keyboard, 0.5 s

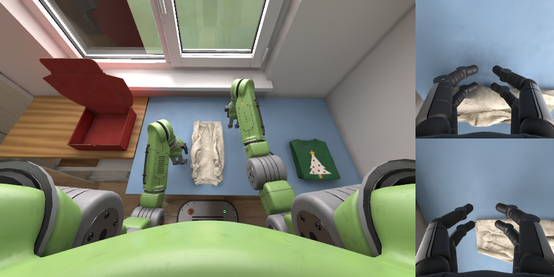R 131 667 462, 0 99 14, 0 14 -99, 40, tips 18 -28 147, 18 28 147, -18 27 147, -18 -27 147. L -128 721 279, 17 99 0, 0 0 100, 25, tips 18 21 146, 18 -20 145, -18 -20 145, -18 20 145. Base. Head 0 62. Camera 747, 0 88 47, 100 0 0

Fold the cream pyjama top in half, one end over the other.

L> d17 f2 s8 k1 j1 z3 thumb 0 -1 1 index 0 1 0 middle 0 2 1 ring 0 -1 1
